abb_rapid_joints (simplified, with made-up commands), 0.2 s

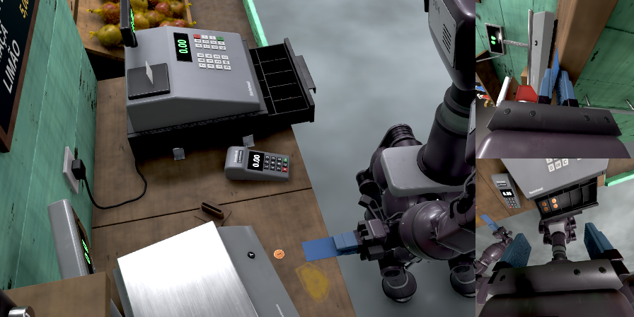R joints 111 44 -62 78 -77 110 -118, 644 -64 404, 0 -1 -100, 0 -100 1, 94. L joints 62 81 -120 117 -55 -88 58, 490 443 -22, 99 12 -1, -1 0 -100, 11. Torso joints 219. Camera 671 1052 1007, 3 -66 -75, -100 4 -8
T_ROB_R: MoveAbsJ [111.4,44.1,-61.6,77.6,-76.7,110.4,-118.0], v10, fine, tool0;
T_ROB_R: g_MoveTo 94.0;
T_ROB_L: MoveAbsJ [61.9,81.1,-119.6,116.7,-55.2,-88.5,57.9], v10, fine, tool0;
T_ROB_L: g_MoveTo 11.4;
Set_torso [219.2];

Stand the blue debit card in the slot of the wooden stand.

T_ROB_L: g_MoveTo 0.2;
